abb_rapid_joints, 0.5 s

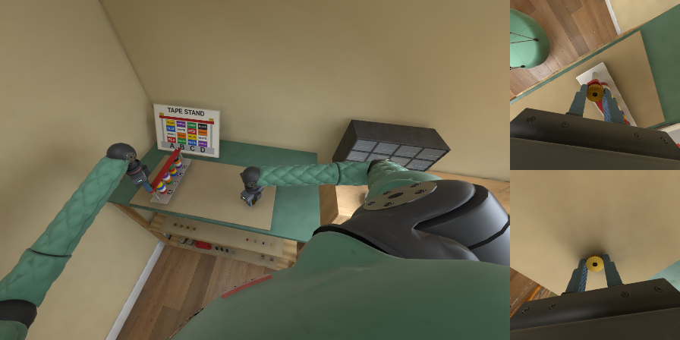R joints 26 54 -60 123 48 -86 43, 514 -248 847, 0 0 -100, 29 -96 0, 29. L joints 41 32 -48 99 50 -105 144, 766 166 962, 0 1 -100, 99 13 0, 28. Torso joints 864. Base. Camera 130 -40 1619, 56 -32 -76, -50 -87 0
T_ROB_R: MoveAbsJ [25.9,54.5,-60.0,123.1,48.0,-86.4,43.4], vmax, fine, tool0;
T_ROB_R: g_MoveTo 29.0;
T_ROB_L: MoveAbsJ [41.2,31.7,-47.8,99.4,50.4,-104.6,144.1], vmax, fine, tool0;
T_ROB_L: g_MoveTo 28.1;
Set_torso [863.7];
Set_base [0.0,0.0,0.0];

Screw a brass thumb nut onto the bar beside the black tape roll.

T_ROB_R: MoveAbsJ [28.2,53.9,-59.6,124.0,49.7,-88.8,41.1], vmax, fine, tool0;
T_ROB_R: g_MoveTo 16.7;
T_ROB_L: MoveAbsJ [41.1,31.6,-47.7,99.4,50.5,-104.5,144.1], vmax, fine, tool0;
T_ROB_L: g_MoveTo 17.1;
